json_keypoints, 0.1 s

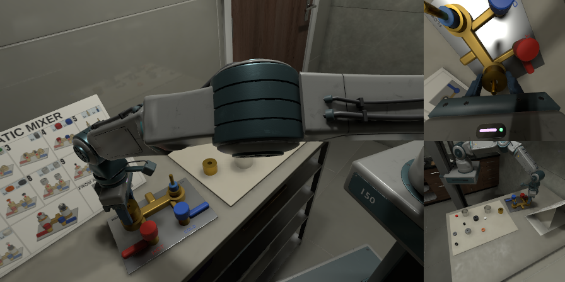R 659 -301 58, 1 0 -100, 21 98 0, 51. Base. Camera 542 142 571, -21 -76 -62, -94 32 -8
{"arm": {"points": [657.8, -301.3, 178.0, 651.3, -336.2, 58.0, 666.4, -266.8, 58.0]}, "base": [0.0, 0.0, 0.000]}

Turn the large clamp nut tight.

{"arm": {"points": [657.2, -300.7, 177.9, 651.9, -342.8, 57.8, 664.5, -258.8, 57.9]}, "base": [-0.1, 0.0, 0.000]}
